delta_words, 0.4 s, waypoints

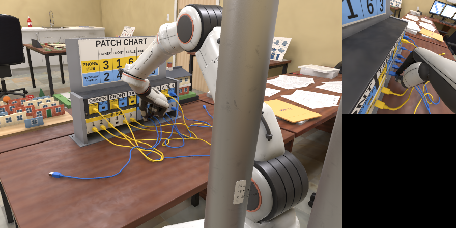R -96 442 1113, -24 93 28, 77 1 63, 0, tips 17 58 175, 23 77 179, 9 64 89, -15 61 80, -31 59 72. Base. Camera 508, 1 36 93, 100 -2 0

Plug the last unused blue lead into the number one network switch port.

R left 4 up 16 ccw 1 open 26t504474501i498524499m500498510r500496514l501497508 B500500500
